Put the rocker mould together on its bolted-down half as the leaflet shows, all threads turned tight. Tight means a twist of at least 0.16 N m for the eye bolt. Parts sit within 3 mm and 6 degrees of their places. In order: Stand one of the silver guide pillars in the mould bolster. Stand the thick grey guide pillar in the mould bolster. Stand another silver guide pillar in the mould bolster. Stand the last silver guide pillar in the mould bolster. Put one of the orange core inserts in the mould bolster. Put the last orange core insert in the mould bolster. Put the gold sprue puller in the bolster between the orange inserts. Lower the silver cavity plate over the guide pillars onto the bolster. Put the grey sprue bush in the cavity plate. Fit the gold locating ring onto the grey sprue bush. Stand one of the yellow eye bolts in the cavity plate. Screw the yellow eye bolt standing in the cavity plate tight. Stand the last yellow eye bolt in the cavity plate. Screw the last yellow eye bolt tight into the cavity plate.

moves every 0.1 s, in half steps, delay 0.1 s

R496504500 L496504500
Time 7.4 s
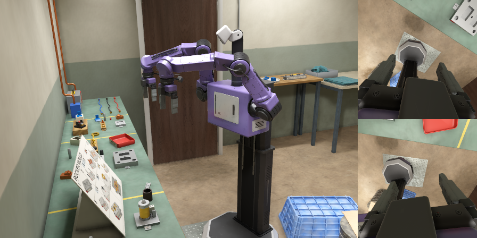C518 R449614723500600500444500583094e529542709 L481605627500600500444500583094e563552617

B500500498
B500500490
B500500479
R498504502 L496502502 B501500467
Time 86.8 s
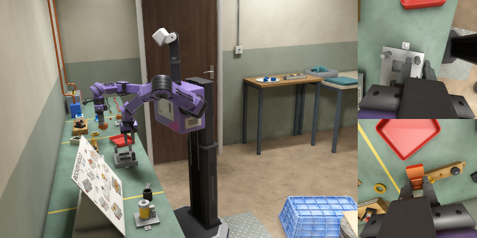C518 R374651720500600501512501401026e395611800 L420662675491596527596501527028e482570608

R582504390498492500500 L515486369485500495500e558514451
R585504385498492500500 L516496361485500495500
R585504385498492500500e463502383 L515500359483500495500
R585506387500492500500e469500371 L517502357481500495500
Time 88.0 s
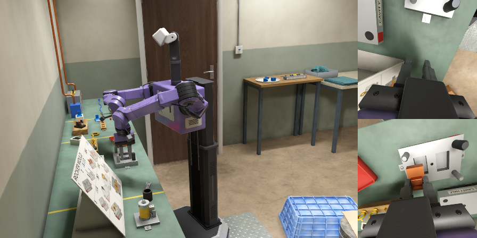C518 R411663667499600500526500403026e387617748 L426661609499600502596500527028e506576593

R506548499500498500500 L503506485496500499500
R500526502
hold
R502502502
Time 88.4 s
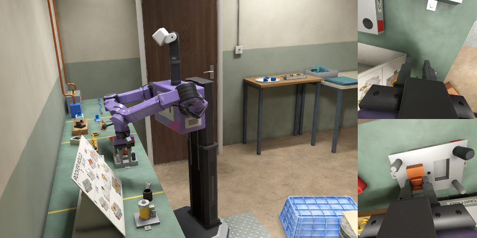C518 R412671666499600500527500404026e388620747 L426662606500600500596500527028e506576593

hold
hold
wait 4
R500498502
hold
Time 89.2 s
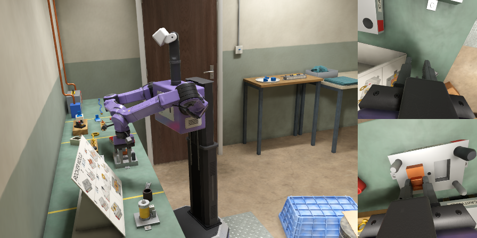C518 R412671666499600500527500404026e388620747 L426662606500600500596500527028e506576593

hold
hold
R500500502
R498500502500500498500
R498502502
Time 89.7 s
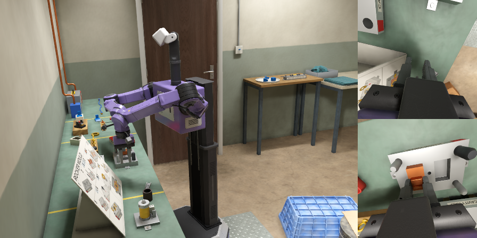C518 R411671666499600500527500404026e388621747 L426662606500600500596500527028e506576593

R500502502
R502504502
R502504502
R502506502e504518497
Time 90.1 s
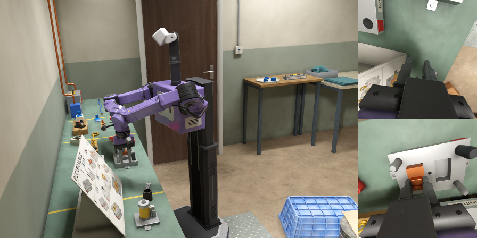C518 R411672666500600500527500404026e388621748 L426662606500600500596500527028e506576593

R502506502e504518497
R502506502e503512495
hold
hold
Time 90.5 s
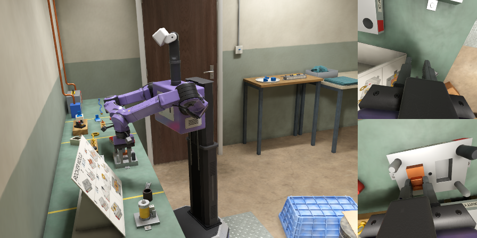C518 R411673667500600500527500404026e388623748 L426662606500600500596500527028e506576593

hold
R502506502
R502514502
R502520502
R502524502498500500516
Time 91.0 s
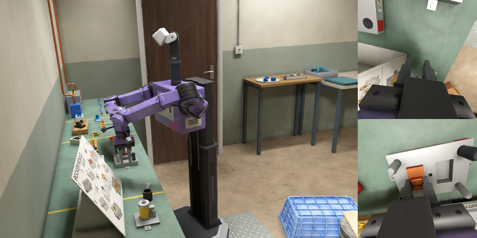C518 R411675666500600500527500404026e388623748 L426662606500600500596500527028e506576593

hold
R503512504500500500500
hold
R502500502
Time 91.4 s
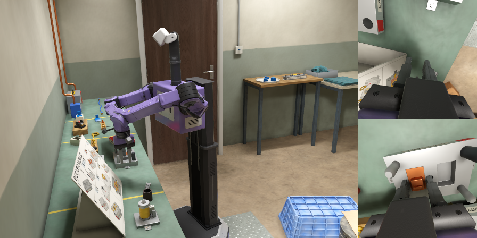C518 R411677667500600500527500404042e388625748 L426661606500600500596500527028e506576593

R502486502
R501470504
R499450514e495476505
R495440531e490474526
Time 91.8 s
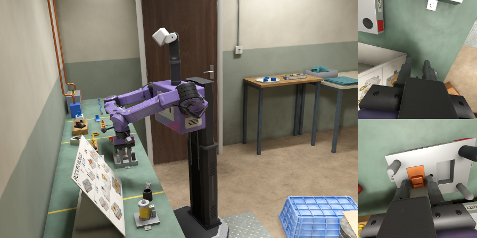C518 R411673667500600500527500404042e388622748 L426662606500600500596500527028e506576593

R489444565e488472555
R483458599500500500508e488478590
R478476624e493488619
R473488635e502496638
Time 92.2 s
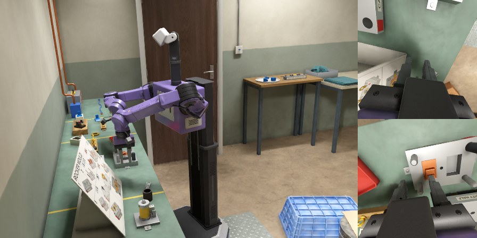C518 R408665680500600499527499404050e385618762 L426662606500600500596500527028e506576593

R474496639e515498642
R474500639e528500645
R474502639e542498643
R474502639e556496640
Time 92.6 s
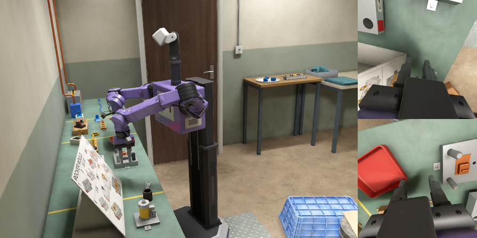C518 R403664703500600499527499404050e390617787 L426662606500600500596500527028e506576593

R474502641
R474502641
R474502641
R474502639502502500500
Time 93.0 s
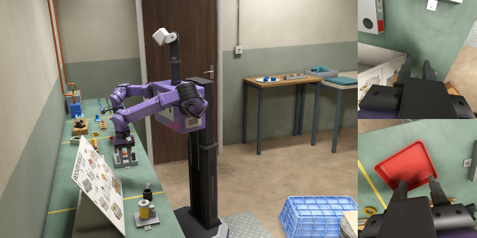C518 R399664726500600499527499404050e404614812 L426661606500600500596500527028e506576593

R474502639502510500500
R474502639502520500500
R474502637500532500500
R474502637500540500500e621466553
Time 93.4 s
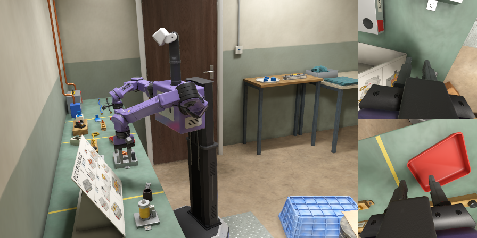C518 R394665749500600499518499402050e426607829 L426662606500600500596500527028e506576593

R475502634500544500500e610468535
R475502634502546500500
R475502634502548500500
R475502634502548502500
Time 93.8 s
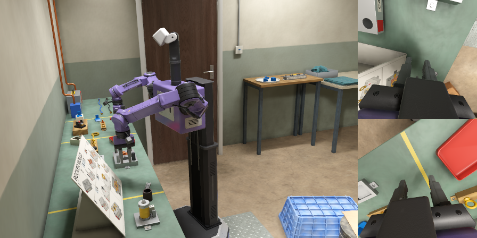C518 R389665771500600499492499400050e448602835 L426662606500600500596500527028e506576593

R475502634502548502500
R475502634502546500500
R475502633500546500500
R475502633500548500500
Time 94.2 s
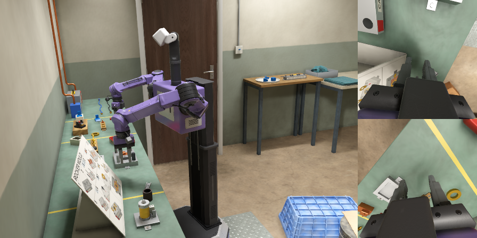C518 R385665794500600499465499406050e460601835 L426661606500600500596500527028e506576593

R475502633502548500500
R475502633502548500500
R475502633502546500500
R475502633502546502500
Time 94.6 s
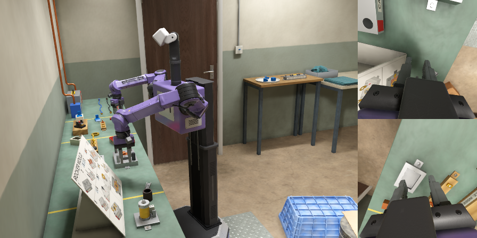C518 R380665816500600499440499420050e463600835 L426661606500600500596500527028e506576593

R476502628502546502500
R476502626500546502500
R476504624500546500500
R474508625500544500500
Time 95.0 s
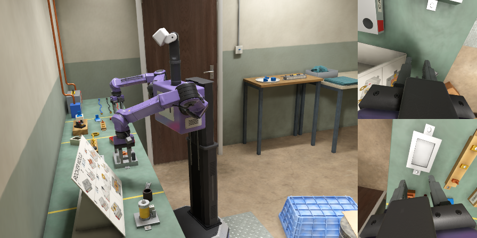C518 R376665837500600499421499439050e461600835 L426661606500600500596500527028e506576593

R477516618502542500500
R478524604502538500500
R486532572502528502500
R493534538502518502500
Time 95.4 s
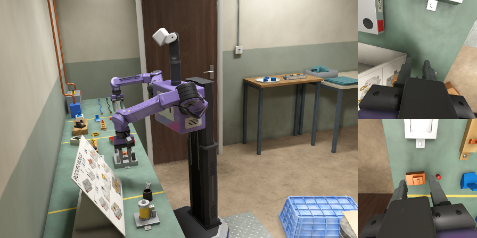C518 R372668855500600499409500458050e455602835 L426661606500600500596500527028e506576593

R498526513
hold
hold
R500502500500500500500
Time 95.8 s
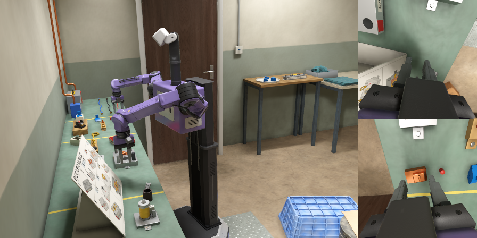C518 R372671857500600500408500462050e454602835 L426661606500600500596500527028e506576593

hold
hold
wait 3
R502502498
hold
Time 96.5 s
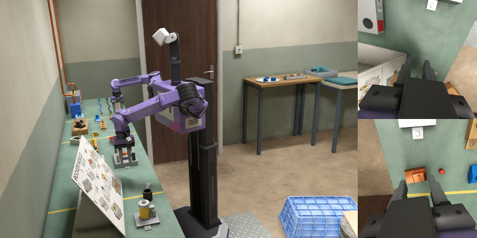C518 R372671857500600500408500462050e453603835 L426661606500600500596500527028e506576593

hold
hold
R500510502
R498518502
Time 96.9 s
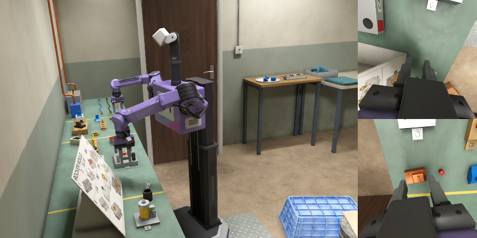C518 R372671857500600500408500462050e453603835 L426661606500600500596500527028e506576593

R496532503
R498540502
R501538504
R503530504
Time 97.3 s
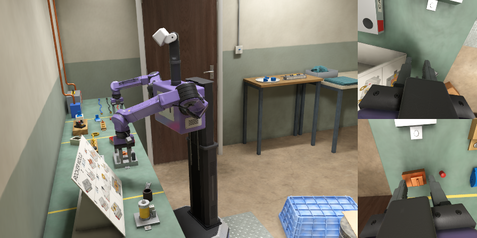C518 R371677857500600500408500462050e452604835 L426661606500600500596500527028e506576593

R502518502
hold
hold
R502502500500500500460
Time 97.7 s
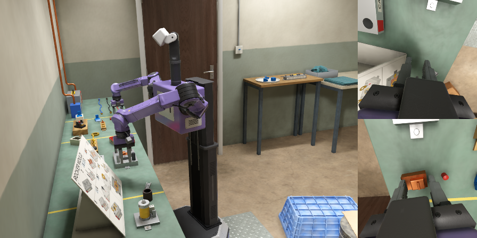C518 R371679857500600500408500462050e451604835 L426661606500600500596500527028e506576593

R502502500500500500460
R502500500500500500468
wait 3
R502488502
R502472502500502500500
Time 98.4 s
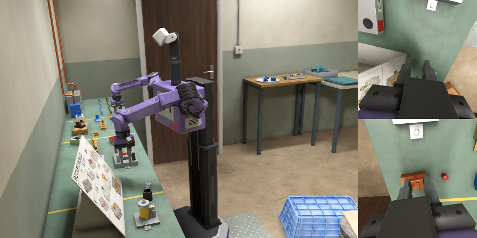C518 R371679857500600500408500462030e451604835 L426661606500600499596500527028e506576593

R502444502500510500500
R502424500500518500500
R502406500500528500500
R502402500500534500500
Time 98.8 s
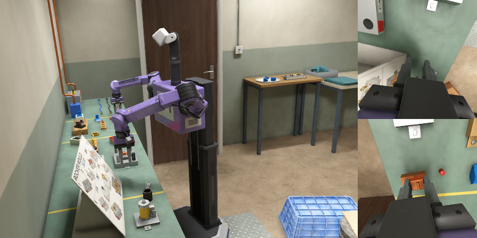C518 R371672857500600500406500466030e452602835 L426661606500600499596500527028e506576593

R502418500500532500500
R502440500500524500500
R502466500
hold
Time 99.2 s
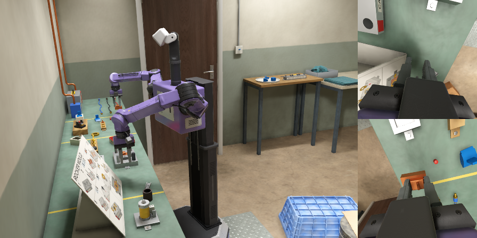C518 R371658857500600500401500483030e453598835 L426661606500600499596500527028e506576593

hold
hold
hold
B500500505
B500500519
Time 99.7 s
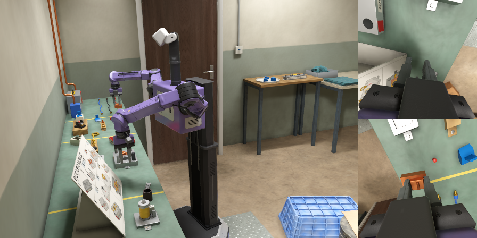C518 R370656857500600500401500485030e453598835 L426661606500600499596500527028e506576593

B500500539
R501498496 L506502497 B499500553
R501496494 B500500554
B501500543
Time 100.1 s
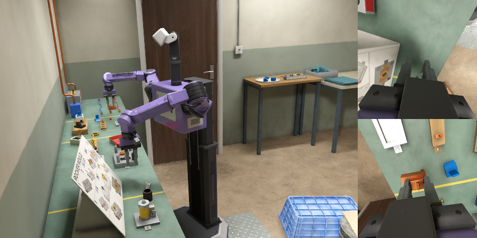C518 R355656840500600500404500474030e439598827 L440662598500600500593500538028e524576595

R508498506 B502500525
hold
R506500508 L502500504
hold
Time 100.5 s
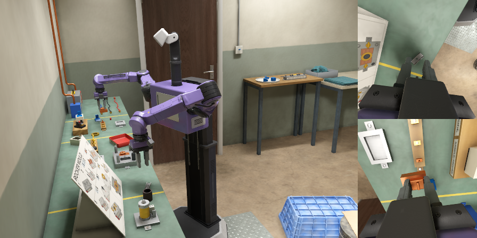C518 R347656831500600500405500467030e433598824 L448661594500600499590500544028e529576595

hold
hold
hold
hold
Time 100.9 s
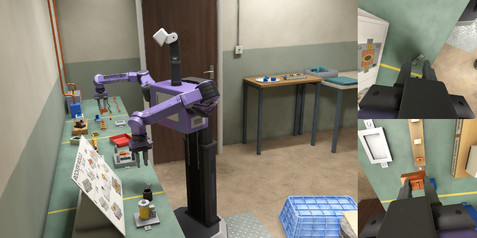C518 R348656831500600500405500468030e434598824 L447662594500600500590500544028e529576595

L504500502
hold
hold
hold
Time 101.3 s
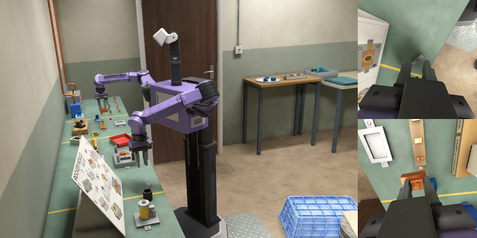C518 R348657831500600500405500468030e434598824 L447661594500600499590500544028e529576595

hold
hold
R510498486
R516498466 L504502500
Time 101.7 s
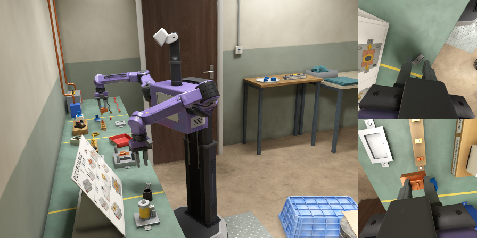C518 R348656831500600500405500468030e434597824 L447661594500600499590500543028e529576595

R528496434
R540494406
R548494384
R552496372500502500500
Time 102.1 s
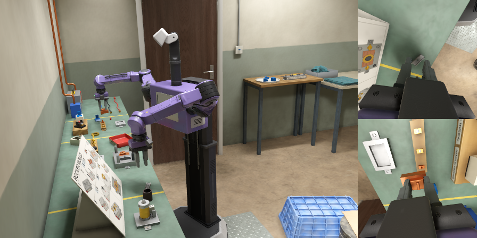C518 R352656820500600500405500468030e440595825 L447662594500600499590500543028e528576595

R554496368
R554496366
R556496368
R556496366
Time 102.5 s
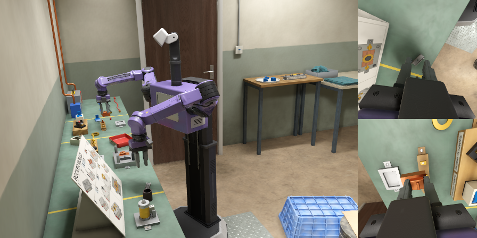C518 R360656798500600500405500469030e443592824 L447662594500600499590500544028e528576595

R556496366
R556496366498502500500
R554496366
R556498366
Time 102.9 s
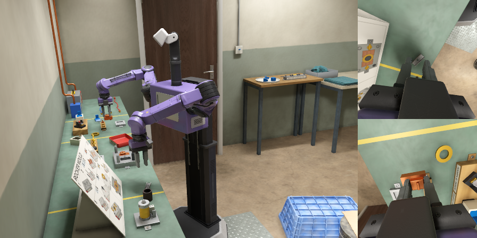C518 R367656779500600500405500469030e442590824 L447662594500600499590500544028e528576595

R556496366
R556498366
R554496366500502498500
R554498366e366552462
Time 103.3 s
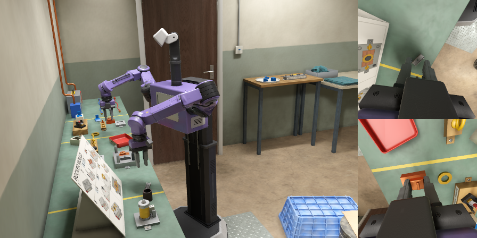C518 R377655754500600500405500469030e429590821 L447662594500600499590500544028e528576595

R554498366e354584452
R556498368498502500500e348606432
R554496368e348610406
R554496368e352604382
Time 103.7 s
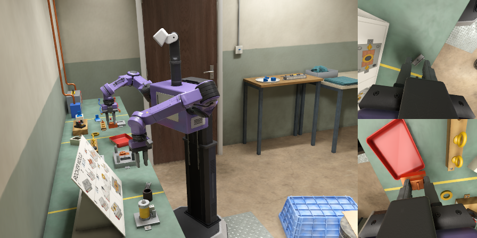C518 R386655731500600500404501471030e407603812 L447662594500600499590500544028e528576595

R554496368e364592358
R554496368e384580346
R554496368
R554496366
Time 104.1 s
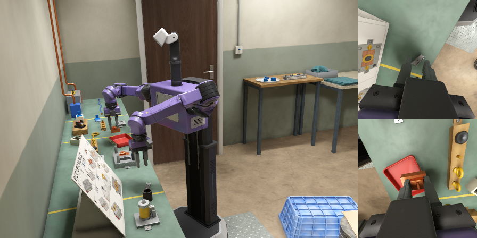C518 R394655709500600500404500471030e387616789 L447662594500600499590500544028e528576595

R556498366498502500500
R556496368e458518332
R556496368e476516332
R554498368e490512340
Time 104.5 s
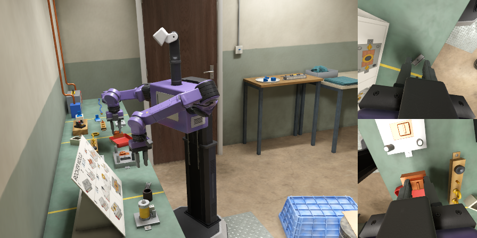C518 R401655689500600500404500471030e380619769 L447662594500600499590500544028e528576595

R554502368500502500500e504506344
R554510370e518510352
R552528376498502500500e530526366
R546548390498502500500e538542386
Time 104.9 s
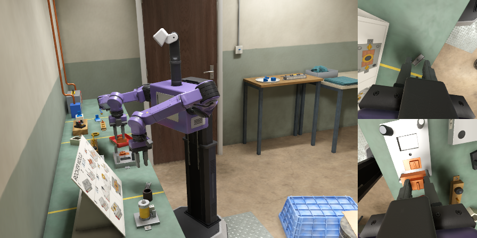C518 R411656664500600501404500472030e381621737 L447662594500600499590500544028e528576595

R534566422e536556424
R520572454
R508564482
R504548496
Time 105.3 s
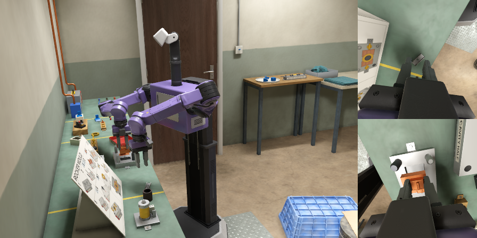C518 R416666651500600501404500472030e385629728 L447662594500600500590500544028e528576595

R502528502
hold
hold
hold
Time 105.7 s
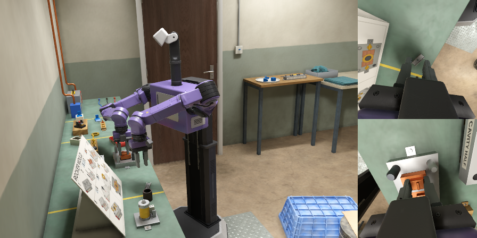C518 R416671651500600500404500473030e386631728 L447662594500600500590500544028e528576595

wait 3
R502498502
hold
R502496504
hold
hold
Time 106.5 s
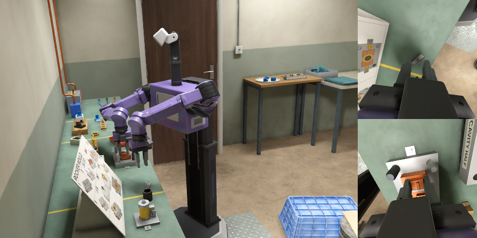C518 R416671651500600500404500473030e386631729 L447662594500600500590500544028e528576595

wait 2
R502502502
R500504502
R500506502
hold
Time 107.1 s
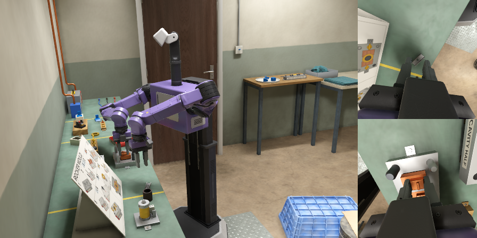C518 R416671651500600500404500473030e386631729 L447662594500600500590500544028e528576595

R502504502
R504504502
R504506502
R504506502
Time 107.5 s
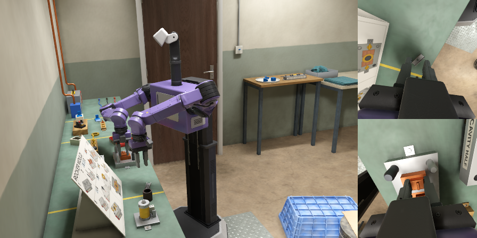C518 R415672651500600500404500473030e386632729 L447662594500600500590500544028e528576595

Re508518494
R502504500
hold
hold
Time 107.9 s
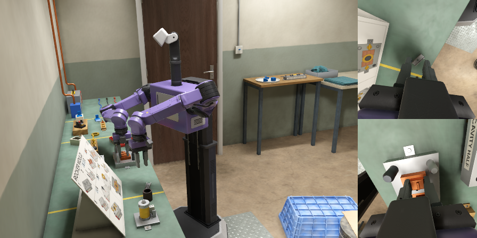C518 R415673651500600500404500473030e386633729 L447662594500600500590500544028e528576595

hold
hold
R504506500
R504514500
R504520500
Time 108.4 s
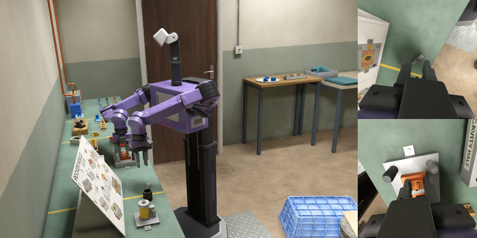C518 R415674651500600500404500473030e386634729 L447662594500600500590500544028e529576595

R504522500500500502512
R502516500
hold
hold
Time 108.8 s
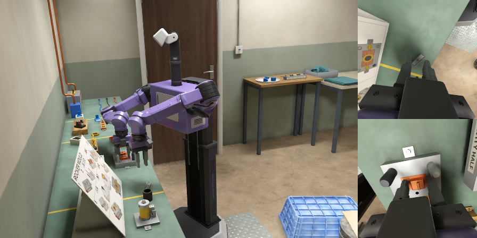C518 R416677651499600500404499473042e387636729 L447662594500600500590500544028e529576595

R502500504
R502488502
R502472502
R498446506e492470494
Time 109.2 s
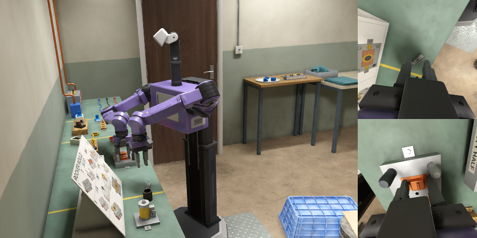C518 R415676651499600500404499473042e386634729 L447662594500600500590500544028e529576595

R488424514e484456504
R466420536e476454528
R444430558500500500482e472460554
R424450576e472476580
